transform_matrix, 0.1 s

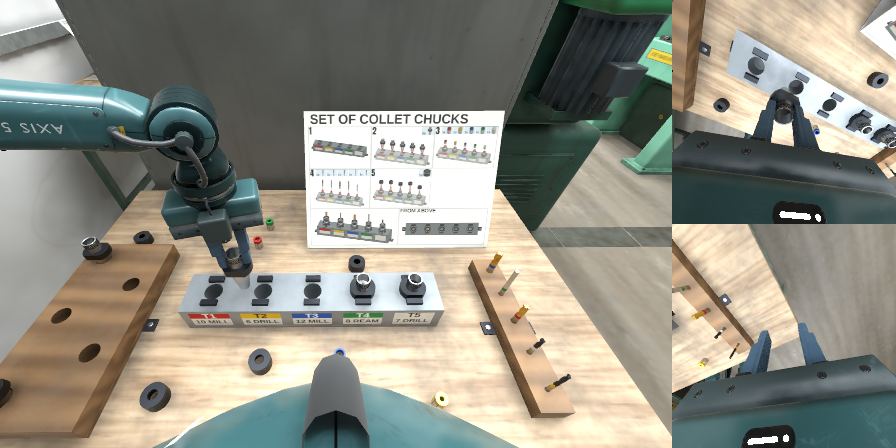R 281 -479 168, 0 -1 -100, -25 -97 1, 39. L 389 155 170, -1 1 -100, 26 -97 -1, 24. Base. Head 0 44. Camera 112 0 506, 72 0 -69, 0 -100 0
right matrix: 0.969 -0.246 -0.002 0.281 -0.246 -0.969 -0.007 -0.479 -0.001 0.007 -1.000 0.168; gripper: 0.039
left matrix: 0.965 0.261 -0.011 0.389 0.261 -0.965 0.007 0.155 -0.009 -0.009 -1.000 0.170; gripper: 0.024
base: 0.000 0.000 0.000
head: 0.000 0.767

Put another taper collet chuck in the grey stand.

right matrix: 0.969 -0.246 -0.001 0.281 -0.246 -0.969 -0.006 -0.479 0.000 0.006 -1.000 0.168
left matrix: 0.965 0.261 -0.006 0.394 0.261 -0.965 0.001 0.103 -0.006 -0.003 -1.000 0.170; gripper: 0.013
